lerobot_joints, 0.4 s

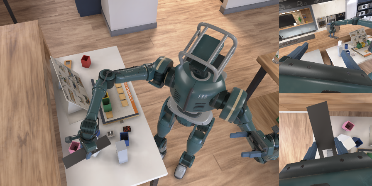R joints 105 38 -100 65 -91 85 52, 624 -317 316, 23 -11 -97, -44 -90 0, 56. L joints 14 46 53 132 -61 83 -33, 305 288 507, 57 -82 -7, -76 -50 -43, 110. Torso joints 491. Base. Camera 884 131 1411, -52 -30 -80, -52 85 2
{"right_j1.pos": 104.9, "right_j2.pos": 38.3, "right_j3.pos": -99.8, "right_j4.pos": 64.5, "right_j5.pos": -91.0, "right_j6.pos": 85.3, "right_j7.pos": 51.6, "right_grip.pos": 51, "left_j1.pos": 14.0, "left_j2.pos": 45.8, "left_j3.pos": 52.6, "left_j4.pos": 132.5, "left_j5.pos": -60.6, "left_j6.pos": 83.2, "left_j7.pos": -33.1, "left_grip.pos": 100, "t1.pos": 491.2, "forward.pos": 0.0, "left.pos": 0.0, "turn_left.pos": 0.0}

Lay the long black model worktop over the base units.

{"right_j1.pos": 104.9, "right_j2.pos": 38.3, "right_j3.pos": -99.8, "right_j4.pos": 64.5, "right_j5.pos": -91.0, "right_j6.pos": 85.2, "right_j7.pos": 51.6, "right_grip.pos": 42, "left_j1.pos": 14.1, "left_j2.pos": 45.8, "left_j3.pos": 52.5, "left_j4.pos": 132.6, "left_j5.pos": -60.7, "left_j6.pos": 83.1, "left_j7.pos": -33.0, "left_grip.pos": 100, "t1.pos": 491.3, "forward.pos": 0.0, "left.pos": 0.0, "turn_left.pos": -1.9}
